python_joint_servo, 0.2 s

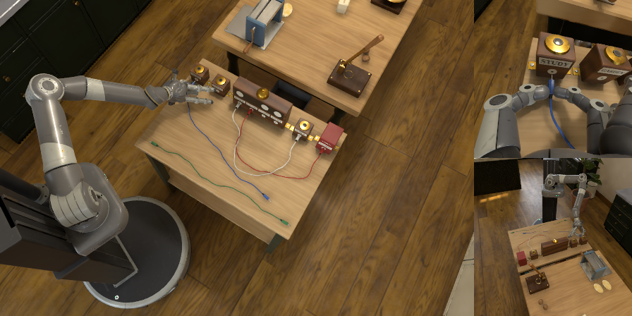R joints -78 75 -55 106 152 32 -29, 692 343 38, 76 20 -62, 37 -92 16, 5, tips 0 -18 158, 30 126 155, 0 10 161, -30 125 157. Torso joints 737. Camera 310 -525 1466, 22 29 -93, 80 -59 0
arm.servo_j([-1.359, 1.307, -0.961, 1.849, 2.648, 0.566, -0.505])
arm.gripper.move(0.005)
arm.move_thumb(0.000, -0.018, 0.158)
arm.move_index(0.030, 0.126, 0.155)
arm.move_middle(0.000, 0.010, 0.161)
arm.move_ring(-0.030, 0.125, 0.157)
torso.move(0.737)

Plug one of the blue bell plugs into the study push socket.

arm.servo_j([-1.356, 1.322, -0.973, 1.828, 2.623, 0.561, -0.465])
arm.gripper.move(0.000)
arm.move_thumb(0.000, 0.000, 0.147)
arm.move_middle(0.000, -0.019, 0.139)
arm.move_ring(-0.030, 0.127, 0.155)
